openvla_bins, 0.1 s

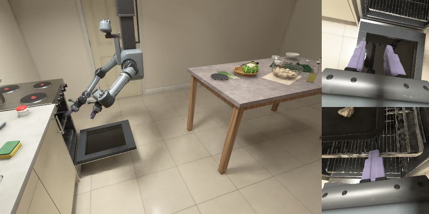R -982 75 1779, -72 69 -2, -46 -46 76, 0. L -645 87 1580, -53 80 26, -32 -48 82, 38. Base. Camera 1542, -1 -86 -52

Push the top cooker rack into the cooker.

124 129 127 128 128 128 1 128 128 128 128 128 128 104 128 128 128
